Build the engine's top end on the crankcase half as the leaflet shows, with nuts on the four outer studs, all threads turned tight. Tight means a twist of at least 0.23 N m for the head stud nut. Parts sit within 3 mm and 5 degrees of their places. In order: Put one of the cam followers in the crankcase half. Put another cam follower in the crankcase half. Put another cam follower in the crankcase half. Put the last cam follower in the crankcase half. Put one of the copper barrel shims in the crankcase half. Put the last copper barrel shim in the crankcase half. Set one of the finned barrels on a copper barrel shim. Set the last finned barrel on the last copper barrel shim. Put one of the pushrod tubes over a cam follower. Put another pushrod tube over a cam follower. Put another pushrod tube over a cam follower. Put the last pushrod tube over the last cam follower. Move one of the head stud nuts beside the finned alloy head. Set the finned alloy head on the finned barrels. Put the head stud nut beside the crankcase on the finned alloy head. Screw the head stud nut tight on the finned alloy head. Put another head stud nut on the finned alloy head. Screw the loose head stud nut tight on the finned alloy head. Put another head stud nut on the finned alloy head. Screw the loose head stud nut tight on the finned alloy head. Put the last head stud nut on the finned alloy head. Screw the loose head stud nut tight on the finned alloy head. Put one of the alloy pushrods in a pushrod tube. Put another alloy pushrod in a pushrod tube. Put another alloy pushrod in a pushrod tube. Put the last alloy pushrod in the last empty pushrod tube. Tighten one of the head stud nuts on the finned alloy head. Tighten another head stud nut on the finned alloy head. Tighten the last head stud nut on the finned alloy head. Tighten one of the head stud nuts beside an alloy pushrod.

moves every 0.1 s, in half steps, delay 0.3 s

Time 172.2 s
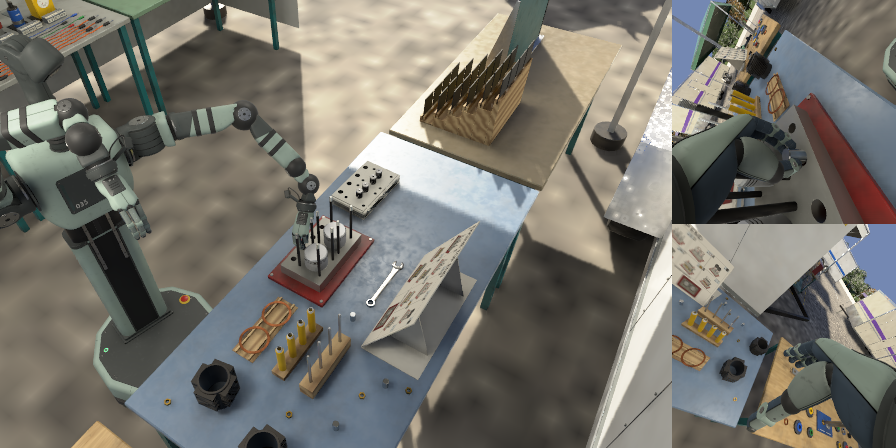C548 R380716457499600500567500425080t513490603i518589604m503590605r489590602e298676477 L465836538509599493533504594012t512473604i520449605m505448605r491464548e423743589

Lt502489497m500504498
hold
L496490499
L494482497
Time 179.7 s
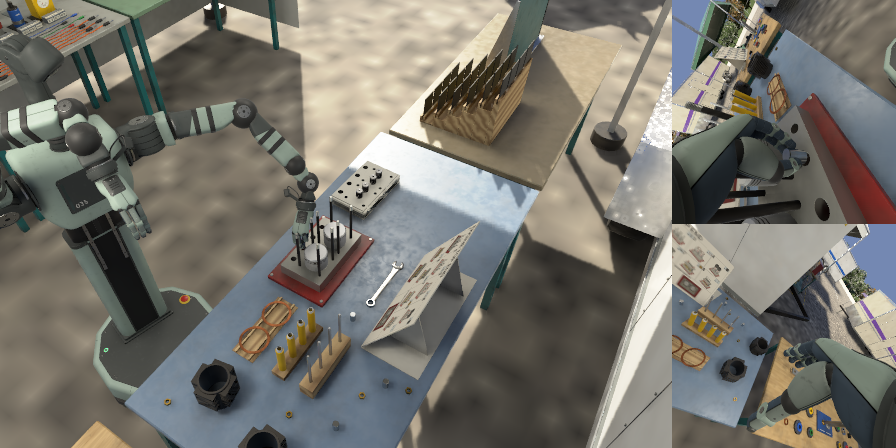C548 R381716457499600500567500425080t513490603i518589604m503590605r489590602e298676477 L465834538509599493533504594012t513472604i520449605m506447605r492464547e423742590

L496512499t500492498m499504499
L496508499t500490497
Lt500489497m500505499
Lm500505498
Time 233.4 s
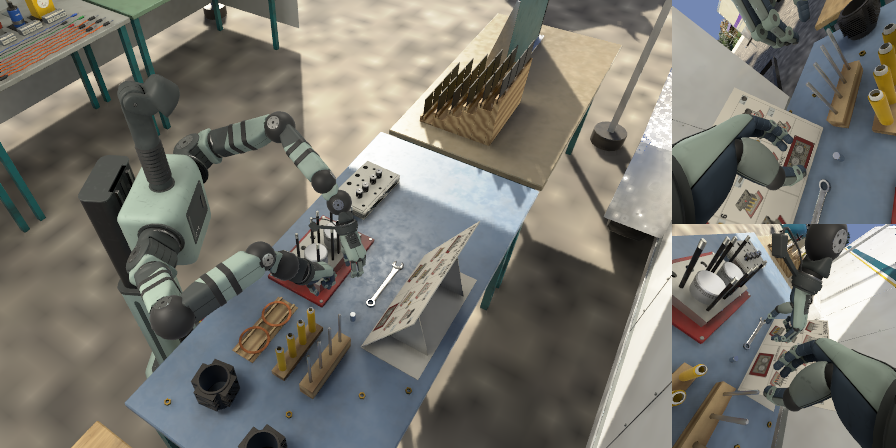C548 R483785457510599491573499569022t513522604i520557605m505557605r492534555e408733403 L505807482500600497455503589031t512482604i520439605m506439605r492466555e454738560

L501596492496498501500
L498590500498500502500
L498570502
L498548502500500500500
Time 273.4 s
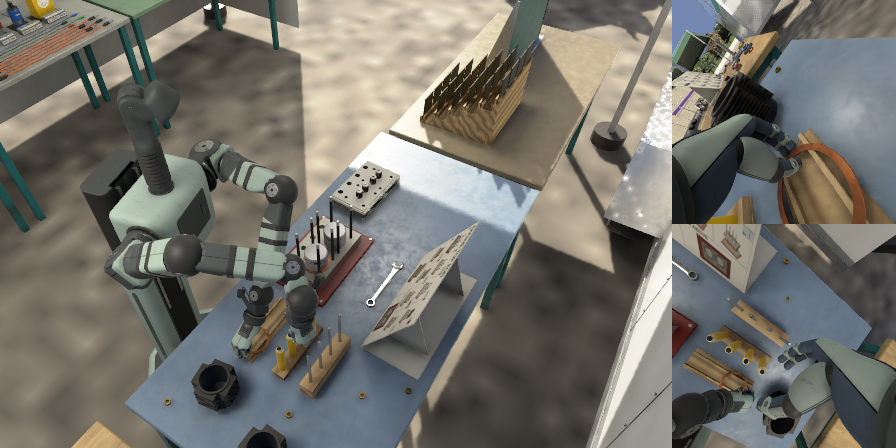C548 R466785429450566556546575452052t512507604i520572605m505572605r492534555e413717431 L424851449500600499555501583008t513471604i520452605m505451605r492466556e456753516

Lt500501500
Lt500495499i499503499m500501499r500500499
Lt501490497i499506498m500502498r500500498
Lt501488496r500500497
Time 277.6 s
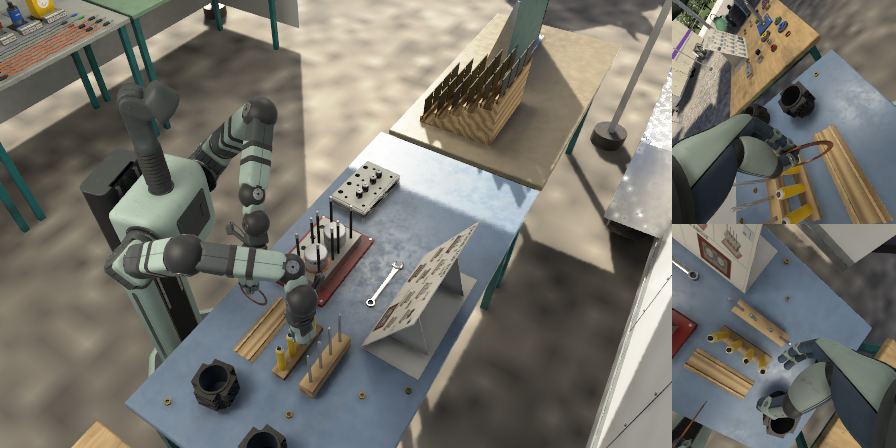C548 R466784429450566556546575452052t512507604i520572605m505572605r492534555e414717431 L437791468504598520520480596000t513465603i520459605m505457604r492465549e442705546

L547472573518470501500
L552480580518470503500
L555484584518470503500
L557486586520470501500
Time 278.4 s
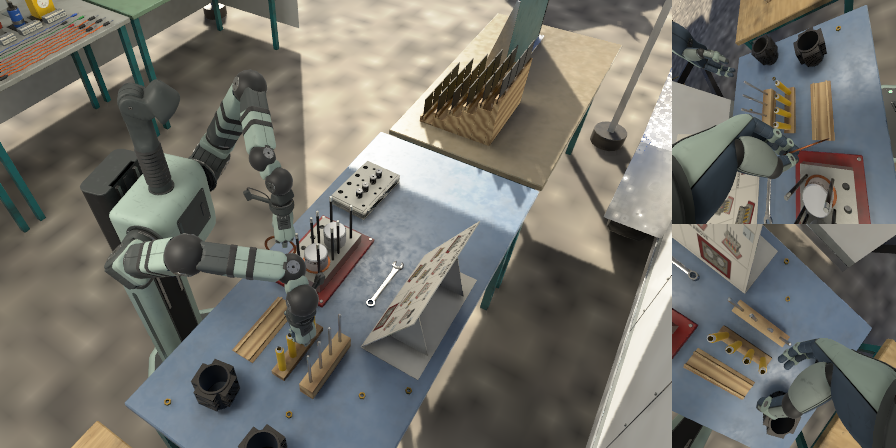C548 R467784430450566556546575452052t512507604i520572605m505572605r492534555e414717431 L458778500487589544477454586000t513465603i520459605m505457604r492465549e435698563

L559486585516470511500e508506499
L557486585516470511500e508504489
L557486585517470509500
L557486585517470509500
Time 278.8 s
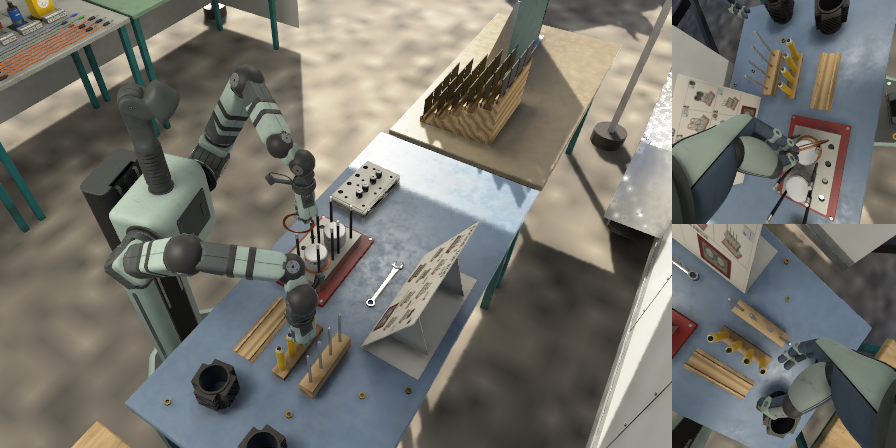C548 R466784430450566556546575452052t512507604i520572605m505572605r492534555e414717431 L470775519470582549461443572000t513465603i520459605m505457604r492465549e435699567

L555488582514470511500
L547500573514470511500
L537516557515472509500
L523528534511480508500
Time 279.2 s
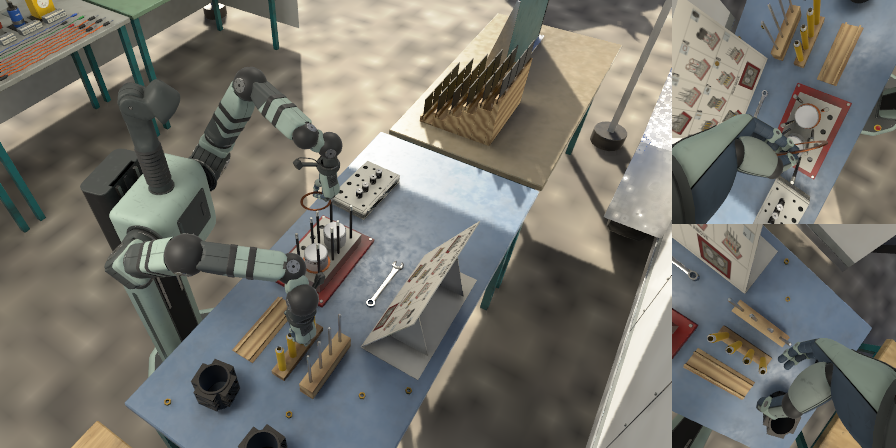C548 R466784430450566556546575452052t512507604i520572605m505572605r492534555e413717431 L483771538452573549451432554000t513465603i520459605m505457604r492465549e438700562

L508530515505486505500
L499520506504492503500
hold
hold
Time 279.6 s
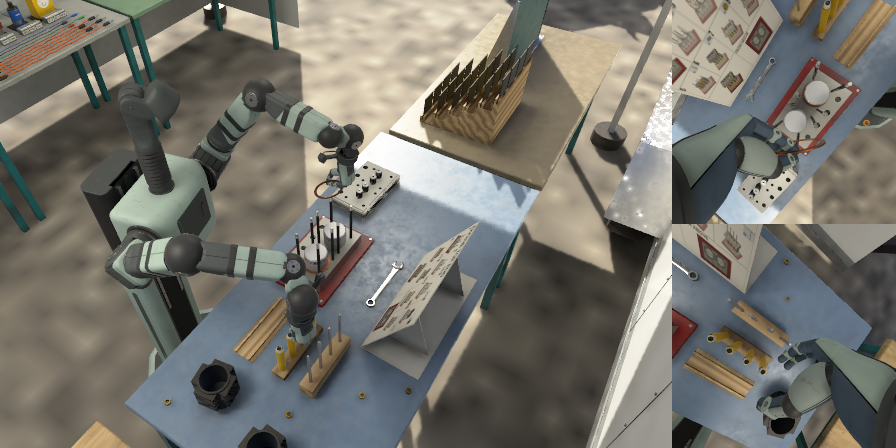C548 R467785430450566556546575452052t512507604i520572605m505572605r492534555e413717431 L490775548438565544448424539000t513465603i520458605m505457604r492465549e444705558

hold
hold
hold
hold
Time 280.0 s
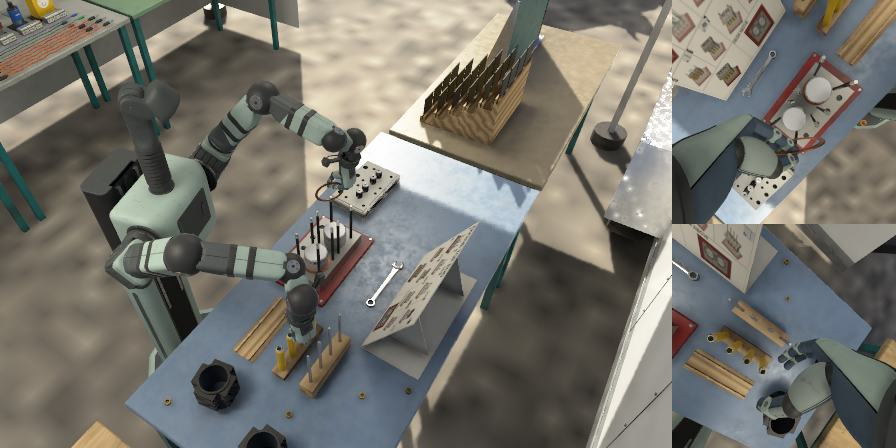C548 R466784430450566556546575452052t512507604i520572605m505572605r492534555e413717431 L490777549437564544448423537000t513465603i520458605m505457604r492465549e445705558

L496500497
hold
hold
hold
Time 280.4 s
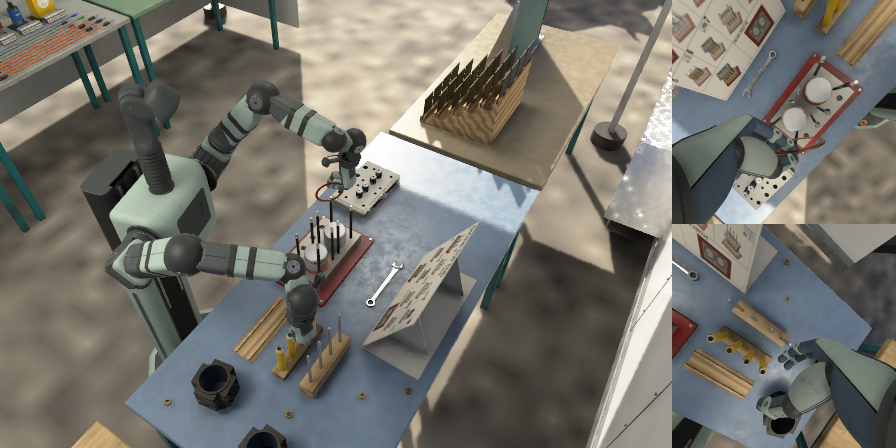C548 R467784430450566556546575452052t512507604i520572605m505572605r492534555e413717431 L490777549437564544448423537000t513465603i520458605m505457604r492465549e445705558

L498518502
L498540502
L498550500
L498550500
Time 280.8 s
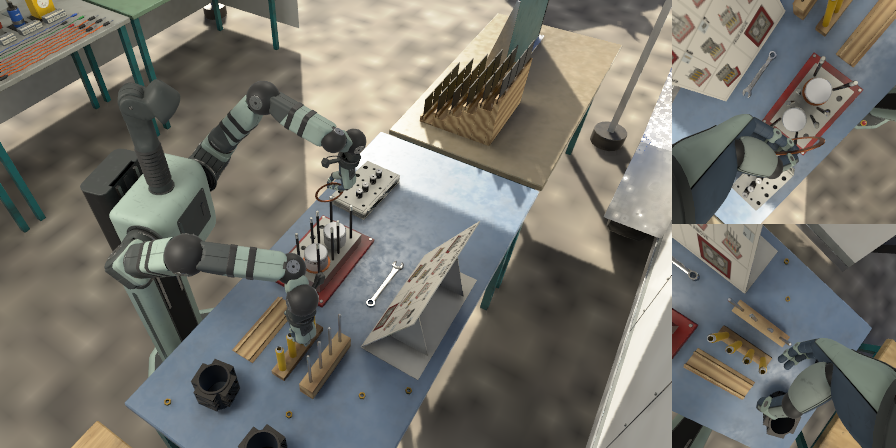C548 R466784430450566556546575452052t512507604i520572605m505572605r492534555e413717431 L490778548437564544447423537000t513465603i520458605m505457604r492465549e446706558

L498550500498500500500
L496550499
L496548499
L498548502
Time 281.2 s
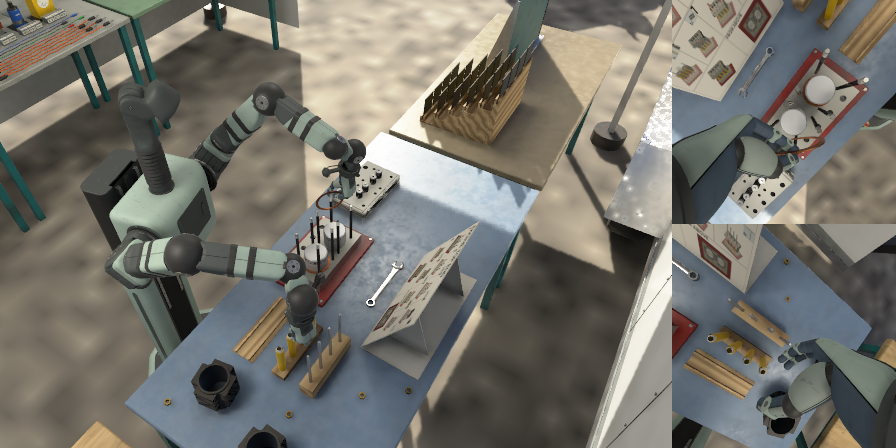C548 R467784430450566556546575452052t512507604i520572605m505572605r492534555e413717431 L490789548437564544448423537000t513465603i520458605m505457604r492465549e450710562

L498546500500498498500
L498542498
L501530496
L505520497
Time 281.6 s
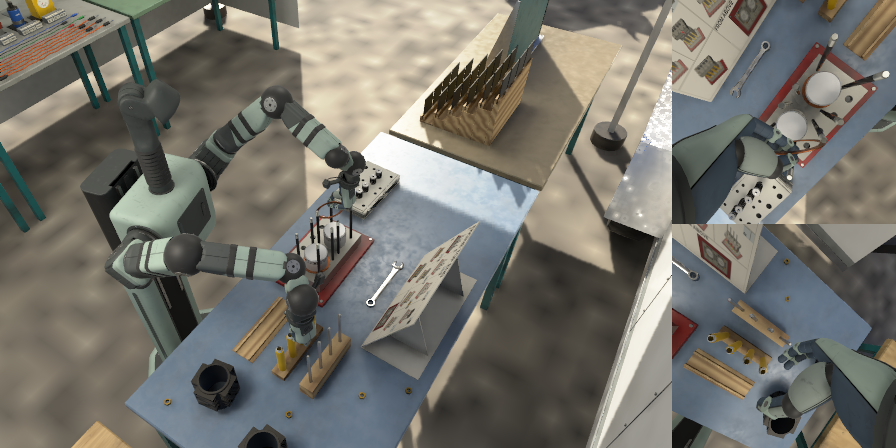C548 R467784430450566556546575452052t512507604i520572605m505572605r492534555e413717431 L490800548437564543448423537000t513465603i520458605m505457604r492465549e455714564

L509510493
L514504490
L514504488
L514506488
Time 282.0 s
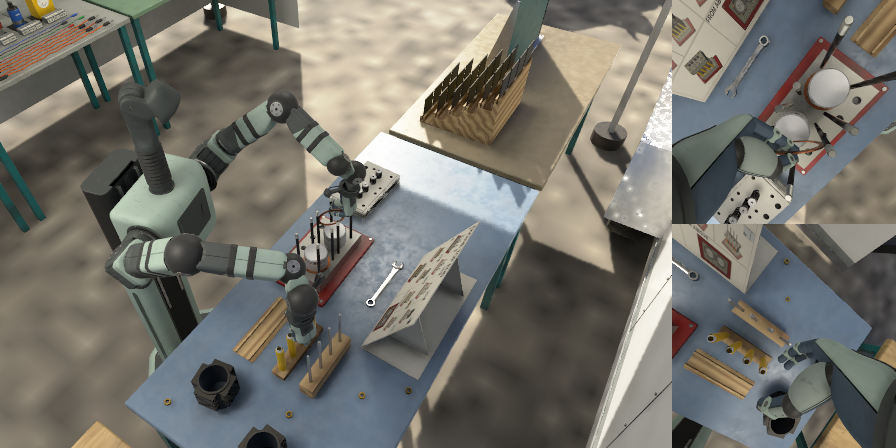C548 R467784430450566556546575452052t512507604i520572605m505572605r492534555e413717431 L491806547437564543447424537000t513465603i520458605m505457604r492465549e457718563

L514508490
L512510492
L509512493
L507516493
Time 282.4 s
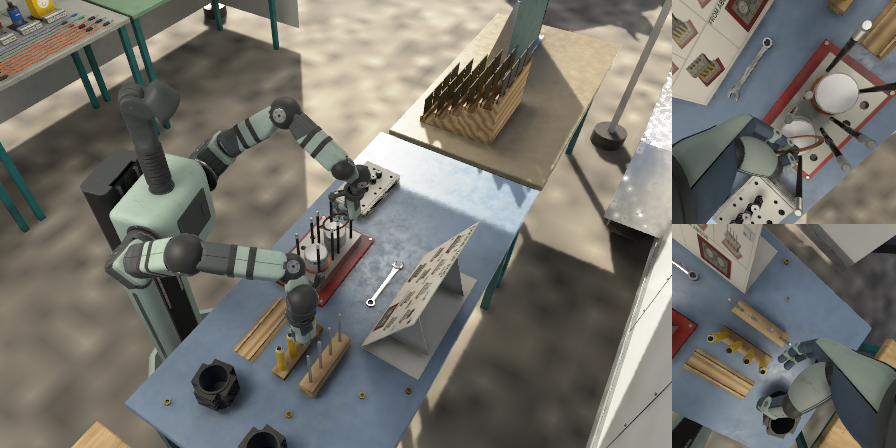C548 R467784430450566556546575452052t512507604i520572605m505572605r492534555e413717431 L495808544437565543447424537000t513465603i520459605m505457604r492465549e459721559

L507516493
L507518493
L505518495t500499500i499501499
L505518497r500501501
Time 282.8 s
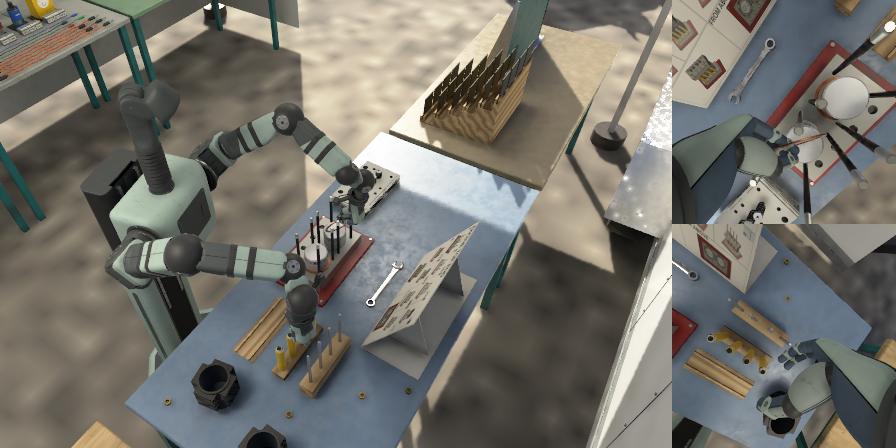C548 R467784430450566556546575452052t512507604i520572605m505572605r492534555e413717431 L498811543437564543447424537000t513465603i520458605m505457604r492465549e461724556

L503518496
L502518498i500501500
L502518498r500500501
L502520498
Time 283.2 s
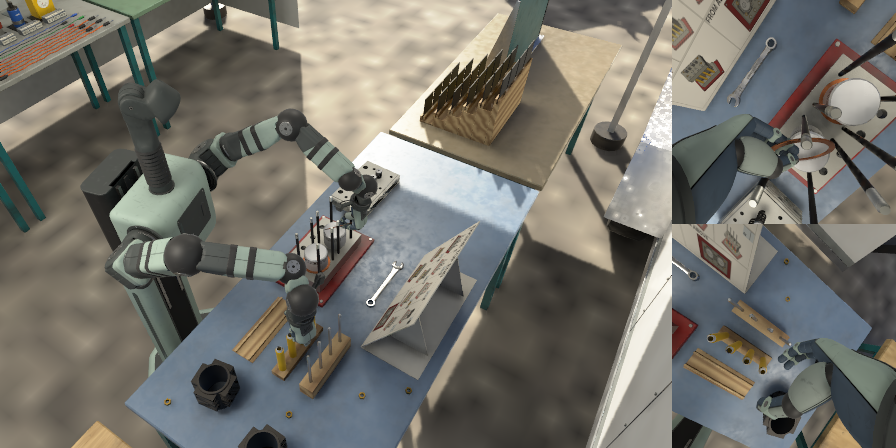C548 R467784430450566556546575452052t512507604i520572605m505572605r492534555e413717431 L499815541437564543447424537000t512465603i519458605m505457604r492465549e463728555

L500520498
L500518498
L500520498t501497499i499503499
L500520498m500501500
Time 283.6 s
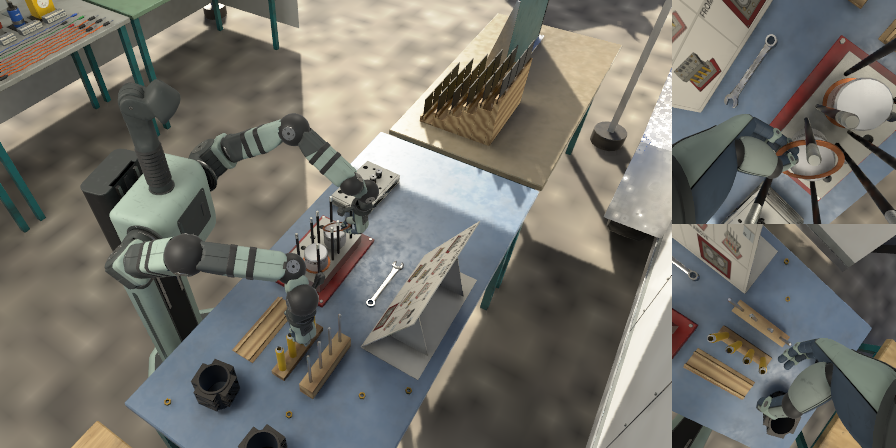C548 R467784430450566556546575452052t512507604i520572605m505572605r492534555e413717431 L500820541437564543447424537000t512465603i520458605m505457604r492465550e465731554

L502520498r500500499
L503518496
hold
L498502500
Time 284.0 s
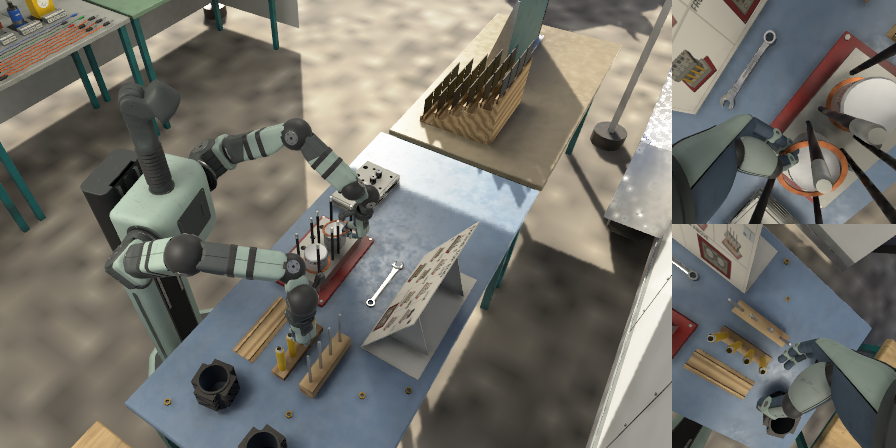C548 R467784430450566556546575452052t512507604i520572605m505572605r492534555e413717431 L501825540437564543447424537000t512465603i520458605m505457604r492465551e466734553

hold
hold
Lt501498500i500501500m500499500
Lt500502500i500496500m500495500r500500502
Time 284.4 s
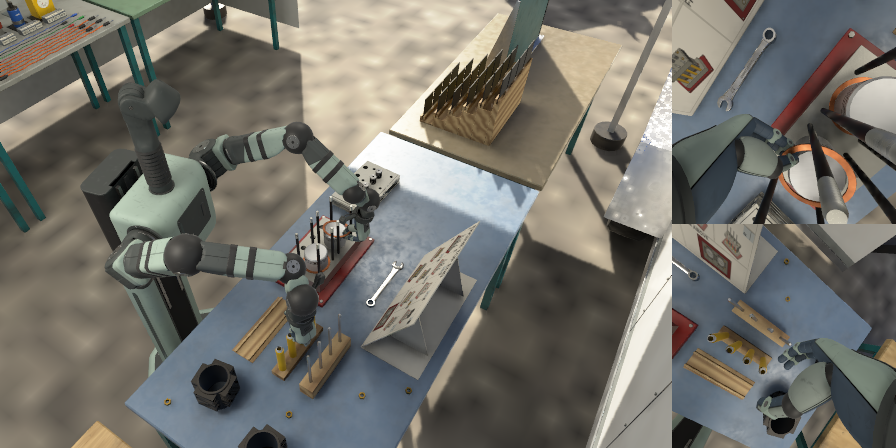C548 R466784430450566556546575452052t512507604i520572605m505572605r492534555e413717431 L502827540437565543447424537000t512466604i520459605m505458604r492465550e466736553

Lt500507501i500494500m500491501r500501505
Lt500508501i500491500m500491501
Li500489500r500501504
Li500493499r500500502
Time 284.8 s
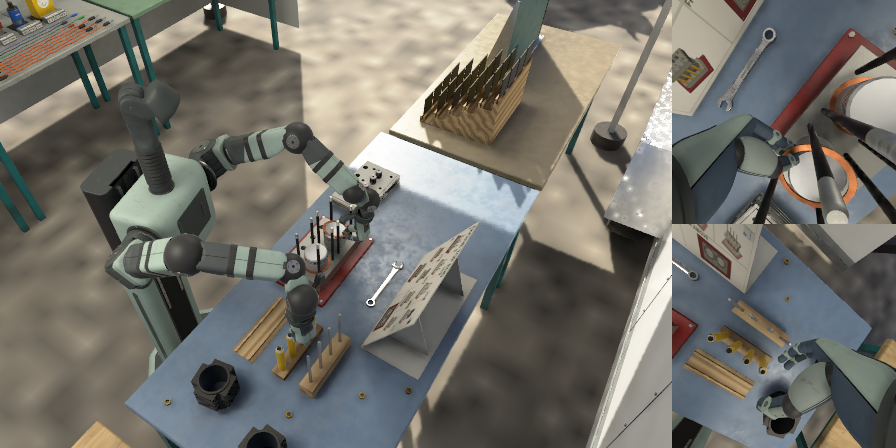C548 R467784430450566556546575452052t512507604i520572605m505572605r492534555e413717431 L502827540437565543447424537001t512468604i520456606m505453604r492466552e466736553

Li500497500
hold
L495498503498500498500t500502500i500498500m500498500
L491500507497500495500t500506500i500495500m500494500
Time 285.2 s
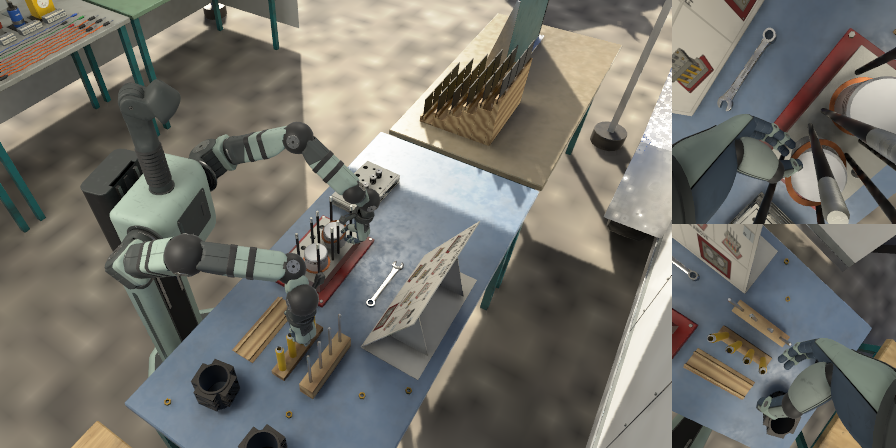C548 R467784430450566556546575452052t512507604i520572605m505572605r492534555e413717431 L502827540437565543447424537014t513474605i520447605m505447605r492466556e466736553

L487502508497500495500t500502500i500498500m500498500e502500523
L487502508497500495500t500504500i500496500m500496500
L489504506497500495500t500501500i500499500m500499500
L491506505t500505500i500496500m500495500
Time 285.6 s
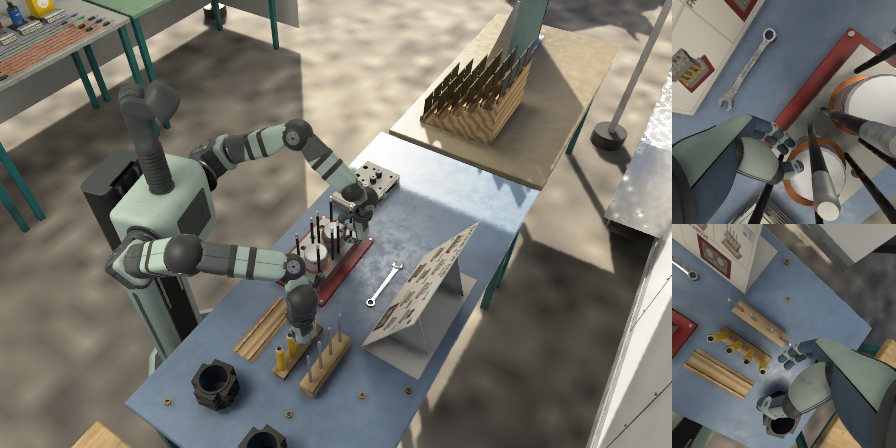C548 R467784430450566556546575452052t512507604i520572605m505572605r492534555e413717431 L500827541438567541445426538022t512478605i520443606m505443605r492466556e466734556

L491510505t500502500i500499500m500499500
L489512504t500504500i500496500m500496500
L491510503502500502500t500506500i500493500m501493500
L493510503t500510500i500488500m501489500
